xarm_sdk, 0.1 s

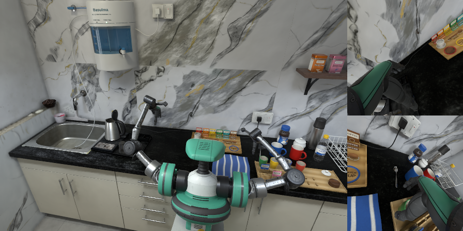R 521 -364 112, 3 -1 -100, 76 -65 2, 73, tips 16 3 124, 24 90 126, 7 90 126, -10 40 66, -21 39 60. L 490 365 308, 0 0 -100, -100 0 0, 96, tips 15 12 123, 21 -106 124, 4 -106 125, -13 -107 122, -28 -104 102. Base. Camera -796 -23 1010, 88 18 -45, 20 -98 -1
right.set_servo_cartesian([520.8, -364.2, 112.3, 178.6, -0.6, 49.6])
right.set_gripper_position(643)
right.move_thumb(15.5, 2.8, 124.4)
right.move_index(23.9, 90.5, 125.6)
right.move_middle(6.8, 90.3, 125.8)
right.move_ring(-9.6, 40.3, 65.8)
right.move_little(-21.0, 39.1, 60.0)
left.set_servo_cartesian([490.2, 365.1, 307.8, -179.9, -0.1, -90.0])
left.set_gripper_position(850)
left.move_thumb(15.1, 12.0, 123.1)
left.move_index(21.1, -105.7, 124.2)
left.move_middle(4.0, -106.2, 125.3)
left.move_ring(-12.5, -106.9, 121.5)
left.move_little(-28.1, -104.4, 102.2)
base.move(0.0, 0.0, 0.0)

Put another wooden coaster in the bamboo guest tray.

right.set_servo_cartesian([504.0, -420.8, 112.4, 178.8, -0.2, 48.5])
right.move_thumb(15.4, 3.0, 124.4)
right.move_index(23.8, 90.6, 125.6)
right.move_middle(6.7, 90.4, 125.8)
right.move_ring(-9.7, 40.5, 65.9)
right.move_little(-21.5, 39.8, 59.2)
left.set_servo_cartesian([490.6, 365.3, 307.6, -180.0, 0.0, -90.0])
base.move(0.0, 0.1, 0.0)
